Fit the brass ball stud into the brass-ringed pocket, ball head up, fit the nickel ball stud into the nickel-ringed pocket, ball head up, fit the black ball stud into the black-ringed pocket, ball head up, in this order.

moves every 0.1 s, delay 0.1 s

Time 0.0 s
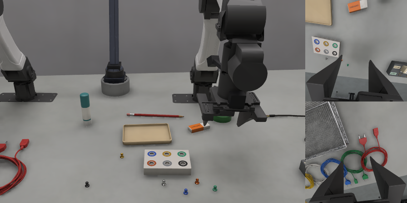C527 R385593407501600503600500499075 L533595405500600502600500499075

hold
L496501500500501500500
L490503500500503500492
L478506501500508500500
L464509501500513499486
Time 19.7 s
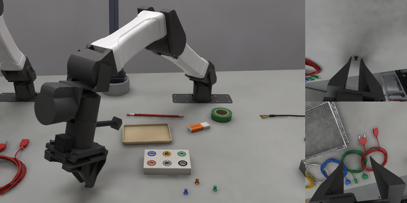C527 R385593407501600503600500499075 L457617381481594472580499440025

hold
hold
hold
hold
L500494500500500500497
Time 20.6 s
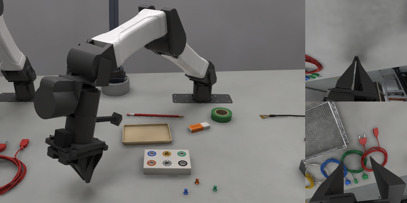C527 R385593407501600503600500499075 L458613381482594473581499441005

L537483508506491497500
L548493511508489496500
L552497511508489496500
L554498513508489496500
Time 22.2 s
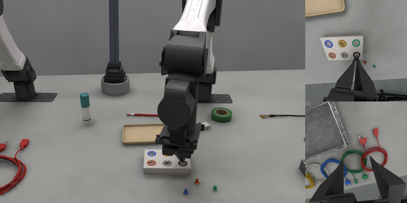C527 R385593407501600503600500499075 L511611394500600494596498473005

L501501501
L501504501500500501500
L501505501
L500504500
L500505499
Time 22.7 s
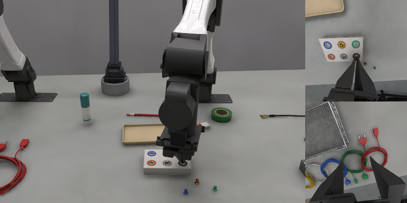C527 R385593407501600503600500499075 L511612394500600495596499474005

L500505497
L499504497
L499504497499500500500
L499503499495500502500
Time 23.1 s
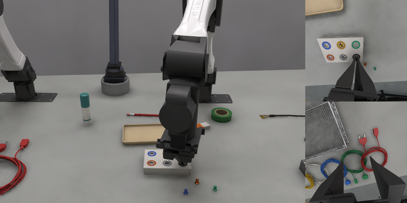C527 R385593407501600503600500499075 L511613394500600494596499474005

L501502501490500503500
L500502502487500504500
L501502502487500504500
L500503504487500503500
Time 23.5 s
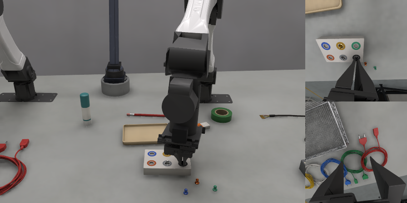C527 R385593407501600503600500499075 L511613394496598483597499474005

L502503504489500503500
L502504504494500502500
hold
hold
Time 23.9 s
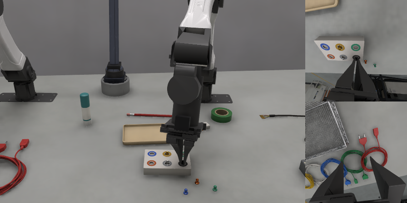C527 R385593407501600503600500499075 L511613394492594467596499474005

L500500500500500500500
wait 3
L500500500500500500511
hold
hold
